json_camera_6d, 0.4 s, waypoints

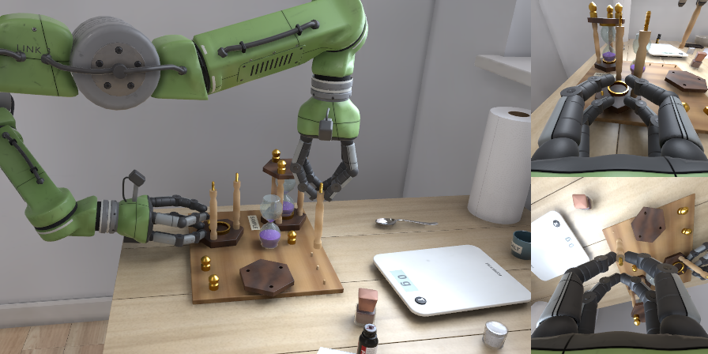R 91 17 785, -3 91 41, -99 -9 12, 8, tips 18 -10 146, 18 14 146, -18 6 147, -18 -5 147. L -125 83 925, 94 8 32, 27 40 -88, 13, tips 18 15 146, 18 -15 146, -18 -15 147, -18 15 147. Base. Camera 506, 4 -91 -41
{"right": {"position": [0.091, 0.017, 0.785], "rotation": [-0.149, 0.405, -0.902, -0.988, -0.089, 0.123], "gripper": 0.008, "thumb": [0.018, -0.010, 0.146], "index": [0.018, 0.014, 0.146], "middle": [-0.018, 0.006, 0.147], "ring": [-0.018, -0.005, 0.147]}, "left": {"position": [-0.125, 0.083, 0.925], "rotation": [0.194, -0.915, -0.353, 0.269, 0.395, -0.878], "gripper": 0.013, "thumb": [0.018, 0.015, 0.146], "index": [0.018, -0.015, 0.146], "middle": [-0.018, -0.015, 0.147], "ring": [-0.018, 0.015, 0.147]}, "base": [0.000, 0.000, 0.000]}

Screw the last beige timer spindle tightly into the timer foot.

{"right": {"position": [0.013, -0.052, 0.810], "rotation": [0.618, 0.339, -0.709, -0.785, 0.223, -0.578], "gripper": 0.000, "thumb": [0.018, 0.000, 0.141], "index": [0.018, -0.002, 0.139], "middle": [-0.018, -0.012, 0.138], "ring": [-0.018, 0.013, 0.138]}, "left": {"position": [-0.128, 0.090, 0.933], "rotation": [0.211, -0.914, -0.347, 0.271, 0.396, -0.877], "gripper": 0.014, "thumb": [0.018, 0.015, 0.146], "index": [0.018, -0.015, 0.147], "middle": [-0.018, -0.017, 0.148], "ring": [-0.018, 0.016, 0.147]}, "base": [0.000, 0.000, 0.000]}
